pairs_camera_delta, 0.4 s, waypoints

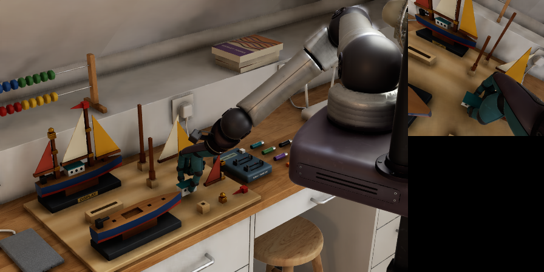R -46 127 1631, -20 94 28, -64 -34 69, 11, tips 15 27 124, 15 63 126, 6 44 72, -10 41 64, -22 39 58. Base. Camera 891, -1 -90 -45

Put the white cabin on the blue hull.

position x=-3 y=-17 z=-12 grip=-4 thumb thumb_x=+0 thumb_y=+3 thumb_z=+0 index index_x=+0 index_y=-2 index_z=-1 middle middle_x=+0 middle_y=+0 middle_z=+0 ring ring_x=+0 ring_y=+0 ring_z=+0 little little_x=+0 little_y=+0 little_z=+0 | base forward=+0 left=+0 turn_left=+0.0
